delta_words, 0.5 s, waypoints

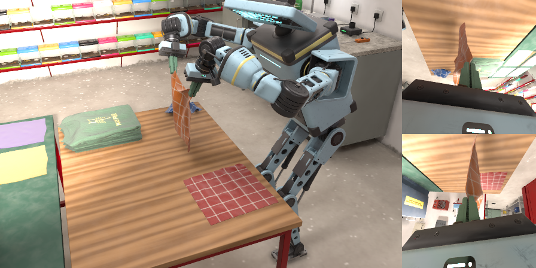R -127 569 1511, 4 74 -67, 90 27 35, 3. L -42 575 1292, -35 90 26, -90 -25 -35, 2. Base. Camera 1693, -1 50 86, 100 2 0

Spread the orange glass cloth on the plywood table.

R left 22 down 2 near 5 open 2 L left 21 down 1 near 10 tipaway 0 close 2 B500500500
